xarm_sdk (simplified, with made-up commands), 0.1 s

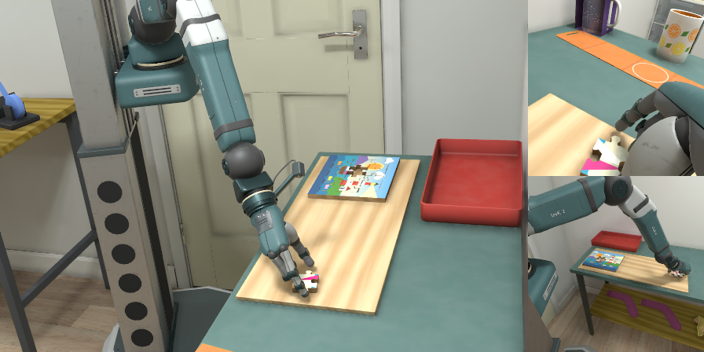R 347 -648 32, 49 -11 -87, -21 -98 1, 53, tips 16 0 124, 15 93 126, 7 43 74. Camera 304 -1659 699, -1 91 -42, 99 -4 -10
arm.set_servo_cartesian([346.6, -648.4, 32.2, 179.5, -29.9, -11.9])
arm.set_gripper_position(471)
arm.move_thumb(15.5, 0.0, 124.5)
arm.move_index(15.2, 93.2, 125.6)
arm.move_middle(6.6, 43.2, 73.7)

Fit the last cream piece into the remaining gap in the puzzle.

arm.set_servo_cartesian([346.6, -648.6, 24.6, 179.4, -30.0, -11.9])
arm.set_gripper_position(427)
arm.move_thumb(15.5, 4.4, 124.5)
arm.move_index(15.2, 89.4, 125.6)
arm.move_middle(6.6, 43.2, 73.2)
